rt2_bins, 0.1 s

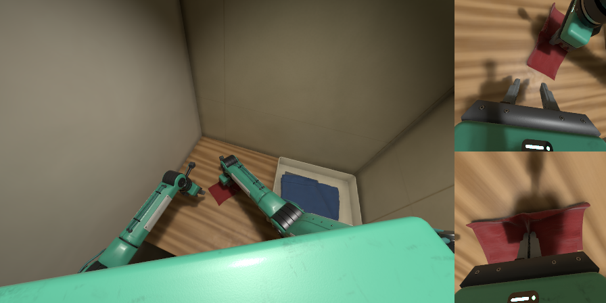R 585 -92 14, 1 0 -100, 49 -87 0, 2. L 532 72 96, 17 -38 -91, -71 -68 15, 44. Base. Head -9 52. Camera 129 -11 905, 61 -9 -79, -15 -99 0

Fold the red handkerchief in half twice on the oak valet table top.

0 128 128 128 128 128 128 246 128 128 128 128 128 128 153 128 128 128 128 128
